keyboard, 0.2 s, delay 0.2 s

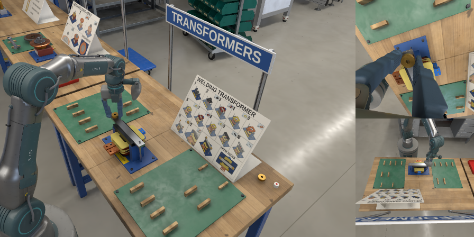R -233 795 984, 0 100 0, 100 0 8, 31. Base. Camera 929, 3 63 77, 100 -4 0

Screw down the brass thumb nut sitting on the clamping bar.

> e1 x9
